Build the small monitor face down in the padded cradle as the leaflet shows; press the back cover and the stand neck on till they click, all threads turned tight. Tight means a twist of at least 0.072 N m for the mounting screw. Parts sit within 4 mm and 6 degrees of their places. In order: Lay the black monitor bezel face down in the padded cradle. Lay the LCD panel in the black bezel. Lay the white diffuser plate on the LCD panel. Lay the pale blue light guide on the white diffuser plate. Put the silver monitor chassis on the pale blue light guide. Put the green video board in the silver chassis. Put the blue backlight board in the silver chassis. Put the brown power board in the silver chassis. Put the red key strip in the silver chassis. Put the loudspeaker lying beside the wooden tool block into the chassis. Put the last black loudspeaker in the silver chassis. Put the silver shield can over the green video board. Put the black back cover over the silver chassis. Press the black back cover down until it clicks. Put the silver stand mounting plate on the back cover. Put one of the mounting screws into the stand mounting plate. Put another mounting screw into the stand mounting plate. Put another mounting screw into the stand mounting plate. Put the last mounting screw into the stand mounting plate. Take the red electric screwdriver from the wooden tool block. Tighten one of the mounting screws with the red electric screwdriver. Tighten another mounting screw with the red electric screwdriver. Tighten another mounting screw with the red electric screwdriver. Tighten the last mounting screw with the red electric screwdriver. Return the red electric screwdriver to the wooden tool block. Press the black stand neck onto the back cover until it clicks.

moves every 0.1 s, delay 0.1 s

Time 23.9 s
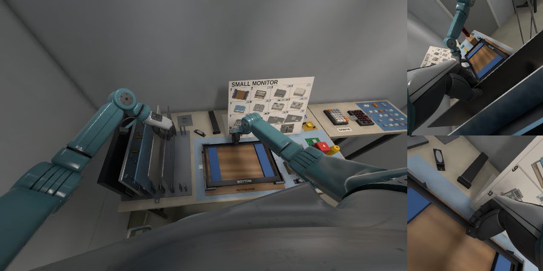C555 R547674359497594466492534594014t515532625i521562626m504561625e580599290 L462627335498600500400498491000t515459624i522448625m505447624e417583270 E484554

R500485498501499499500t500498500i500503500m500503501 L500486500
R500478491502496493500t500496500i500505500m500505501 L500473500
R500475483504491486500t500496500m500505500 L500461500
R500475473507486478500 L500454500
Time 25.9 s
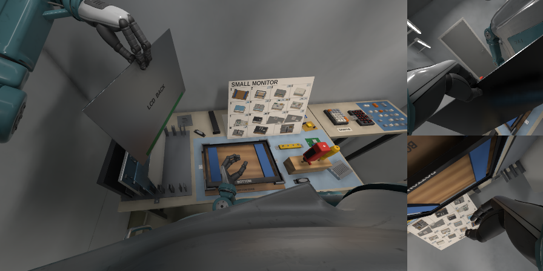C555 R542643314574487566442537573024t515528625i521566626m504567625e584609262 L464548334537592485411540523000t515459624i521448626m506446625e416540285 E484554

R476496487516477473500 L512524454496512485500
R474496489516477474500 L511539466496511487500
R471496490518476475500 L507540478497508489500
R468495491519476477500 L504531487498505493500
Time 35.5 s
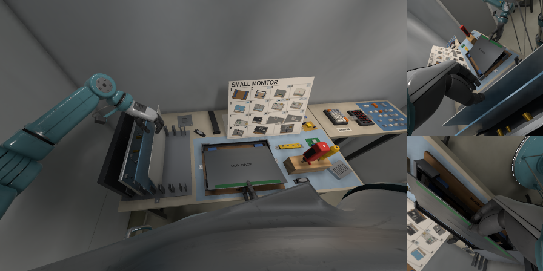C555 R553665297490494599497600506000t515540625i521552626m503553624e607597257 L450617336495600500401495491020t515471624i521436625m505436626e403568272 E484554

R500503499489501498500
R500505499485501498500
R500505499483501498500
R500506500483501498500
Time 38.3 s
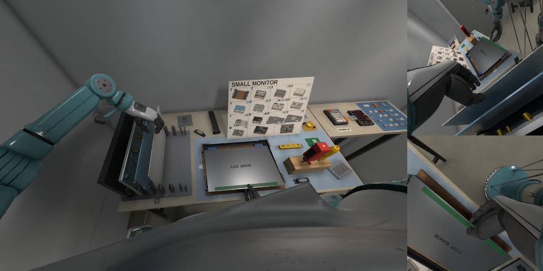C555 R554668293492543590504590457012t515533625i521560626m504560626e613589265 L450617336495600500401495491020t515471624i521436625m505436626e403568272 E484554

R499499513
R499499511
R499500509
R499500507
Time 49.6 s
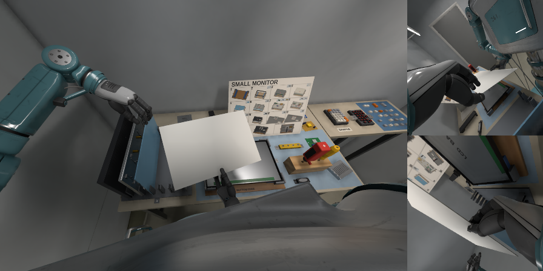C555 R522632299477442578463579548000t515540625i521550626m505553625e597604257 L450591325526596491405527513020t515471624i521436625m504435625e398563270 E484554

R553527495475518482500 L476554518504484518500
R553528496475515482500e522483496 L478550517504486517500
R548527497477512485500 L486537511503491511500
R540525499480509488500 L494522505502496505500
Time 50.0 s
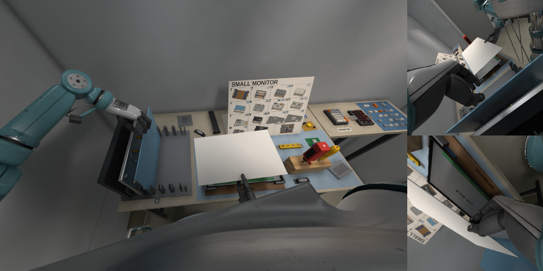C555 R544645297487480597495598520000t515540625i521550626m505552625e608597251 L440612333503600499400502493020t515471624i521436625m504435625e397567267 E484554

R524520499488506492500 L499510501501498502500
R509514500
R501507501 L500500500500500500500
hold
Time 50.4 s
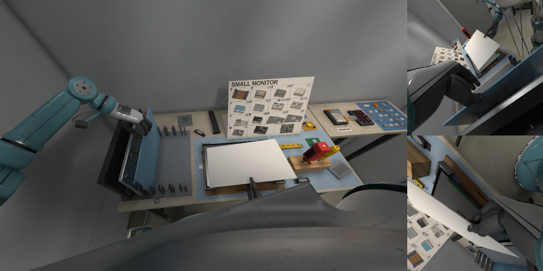C555 R553654297493495600505600505000t515540625i521550626m505552624e611594252 L439616333500600500400500490020t515471624i521436625m504435625e397569266 E484554

hold
hold
hold
Rt507539478i497475487m500490495
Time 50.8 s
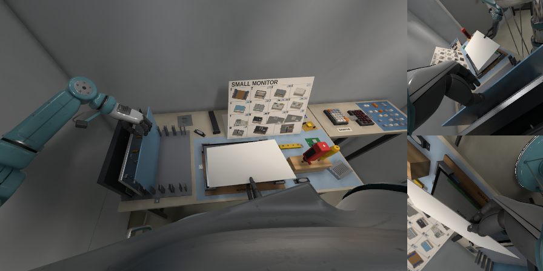C555 R553654297493495600505600505000t515540625i521550626m505552624e611594252 L439616333500600500400500491020t515471624i521436625m504435625e397569266 E484554

hold
R499499500
hold
hold
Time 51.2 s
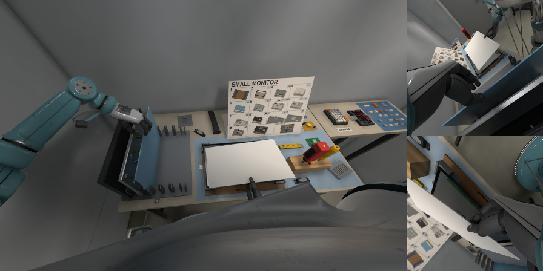C555 R553654297493495600505600505000t515540625i521550626m504552624e611594252 L439616333500600500400500491020t515471624i521436625m504435625e397569266 E484554

R500500500
hold
R500502500499500501500
R500506500498501503500
R500510501498502504500
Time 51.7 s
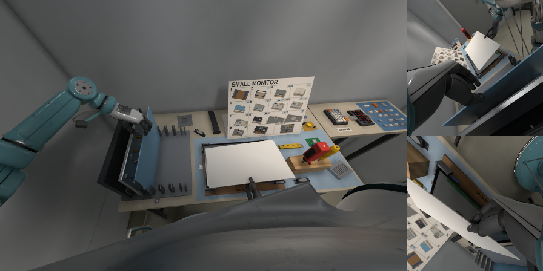C555 R553654297493496600504600504000t515540625i521550626m504552624e611594252 L439616333500600500400500491020t515471624i521436625m504435625e397569266 E484554

R500515501498502503500
R500516500499501502500
R500514500
R500510500500498501500
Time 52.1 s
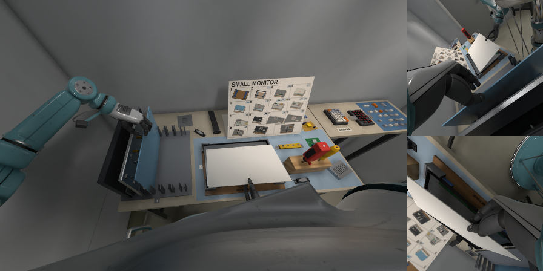C555 R553660297495499600500600501000t515540625i521550626m504552624e609596252 L439616333500600500400500491020t515471624i521436625m504435625e397569266 E484554

R500505500500496501500
R501501500500496501500t507539477m501492495
R501500500500496501500
R501502500500496502500
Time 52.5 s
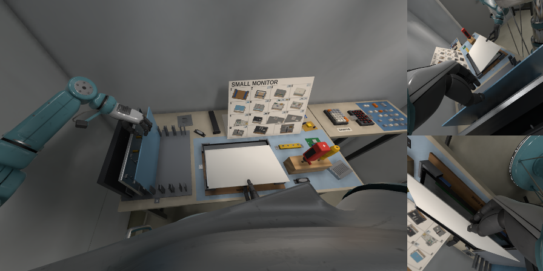C555 R553662298491499600499600501000t515540625i521550626m504552624e610595252 L439616333500600500400500491020t515471624i521436625m504435625e397569266 E484554

R501504500500498503500
R500505500500500504500
R499505500500500504500
R499504500500500503500
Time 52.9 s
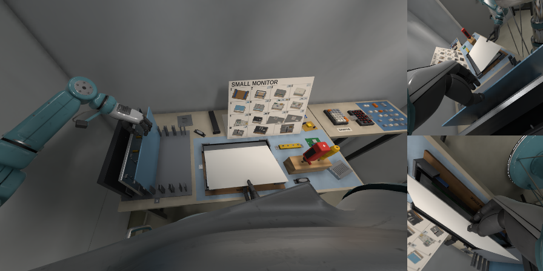C555 R553664297489499599494600500000t515540624i521550626m504552624e611595253 L439616333500600500400500491020t515471624i521436625m504435625e397569266 E484554

hold
hold
hold
R500501500497500499500
R500503500494501499500
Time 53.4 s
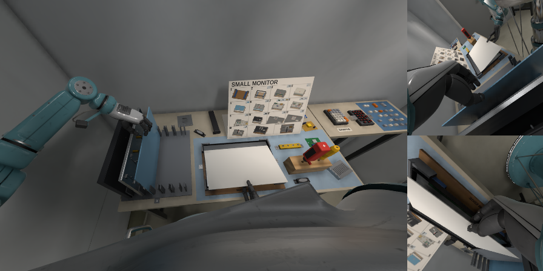C555 R553665297489499599492600500000t515540624i521550626m504552624e610595253 L439616333500600500400500491020t515471624i521436625m504435625e397569266 E484554

R500504500490501499500
R500505499486501498500
R500506499484501497500
R500507499484501497500
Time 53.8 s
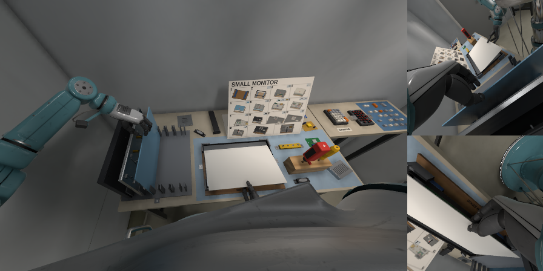C555 R553667297490513599494599486000t515541624i521551626m504553624e612593255 L439616333500600500400500491020t515471624i521436625m504435625e397569266 E484554

R500507499484502498500t507538478i497473486
R500507500484502498500
R499506500487501498500
R500504500490500498500t505530485i498479490m501493497
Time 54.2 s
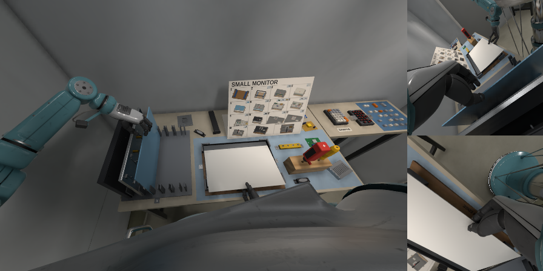C555 R553671297493535593497593464000t515541624i521551626m504553624e612592259 L439616333500600500400500491020t515471624i521436625m504435625e397569266 E484554

R500502499494500499500t502511496i499492497m500498499
Rt500499500i501500500m500501500
Ri500501500
R500501500t500499500i500501500m500502500
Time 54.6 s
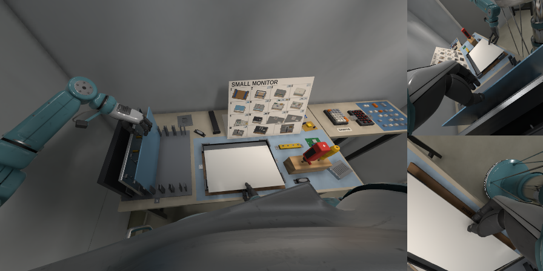C555 R553672297494543590498590457000t515539624i521553626m504554625e612591261 L439616333500600500400500491020t515471624i521436625m504435625e397569266 E484554

Rt500500499i499502500m500503500
Rt500497499i500507500m500506500
Rt500495499i500508500m500506500
Ri500506499m500504500
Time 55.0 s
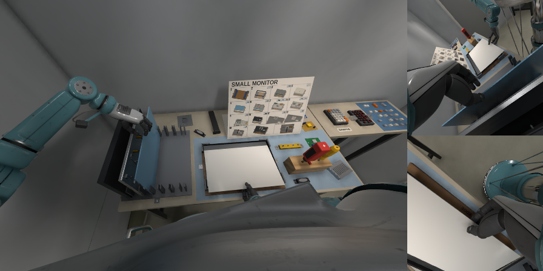C555 R553672296494544590498590456004t515536624i521555626m504557625e612591261 L439616333500600500400500491020t515471624i521436625m504435625e397569266 E484554

Rm500501500
R500500499t500500501m500500501
R501499497
R501498493500499499500
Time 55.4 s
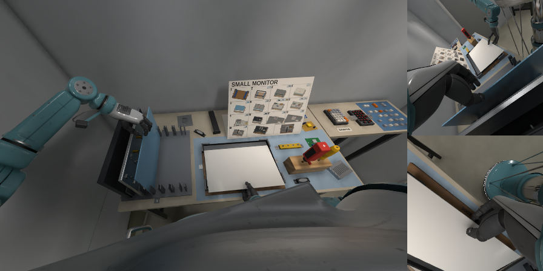C555 R553672296494544590498590456013t515532624i521561625m504561625e612592261 L439616333500600500400500491020t515471624i521436625m504435625e397569266 E484554

R502496489500497497500
R503495487500497497500
R503492489500497498500
R502491494
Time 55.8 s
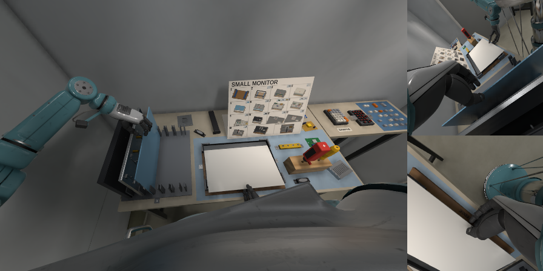C555 R553671292493544590502590456012t515533625i521561625m504561626e613591260 L439616333500600500400500491020t515471624i521436625m504435625e397569266 E484554

R500493500
R500496506
R499498511
R499499513
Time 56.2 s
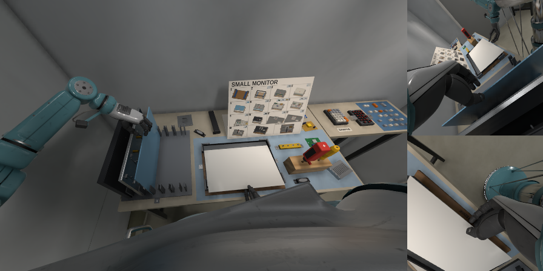C555 R554668292492544589503590456012t515533625i521561625m504561626e615589260 L439616333500600500400500491020t515471624i521436625m504435625e397569266 E484554

R499499513
R499499512
R499500511
R499500510i500499500
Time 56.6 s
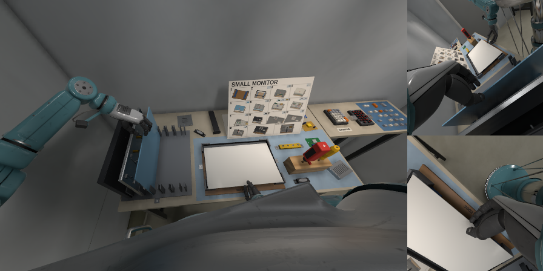C555 R553668297492544589503590456012t515533625i521561625m504560626e614589263 L439616333500600500400500491020t515471624i521436625m504435625e397569266 E484554

R499500508
R500499506
hold
hold
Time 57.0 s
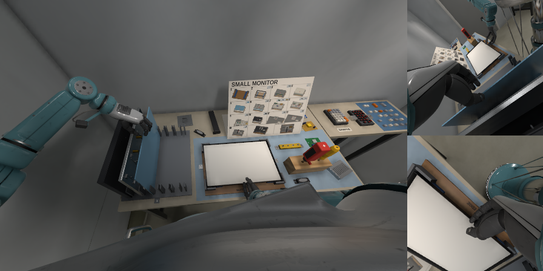C555 R553667300492544589503590456012t515533625i521560625m504560625e614589264 L439616333500600500400500491020t515471624i521436625m504435625e397569267 E484554

R500501500
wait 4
Rm501502500
hold
hold
Rm500502501 L500504500
L500509500
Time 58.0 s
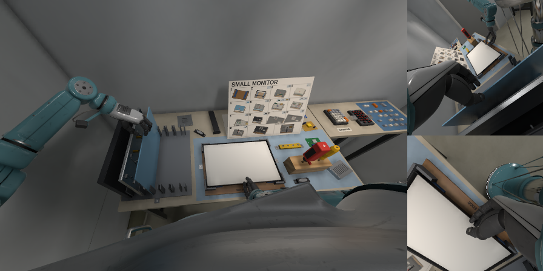C555 R553667301492544589503590456012t515533625i521560625m505560625e614589264 L439616333500600500400500491020t515471624i521436625m504435625e397569266 E484554

L500514500
R500501501 L500516500
Rm499502501 L500517500
Rm499503501 L500516500
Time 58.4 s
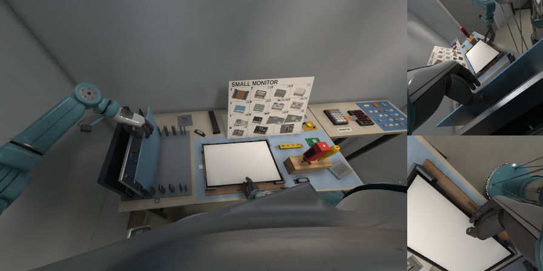C555 R553668301492544589503590456011t515533625i521560625m505559625e614589264 L439622333500600500400500491020t515471624i521436625m504435625e399571266 E484554

L500512500
L500508500
Ri501501501 L500504500
Rm500504502
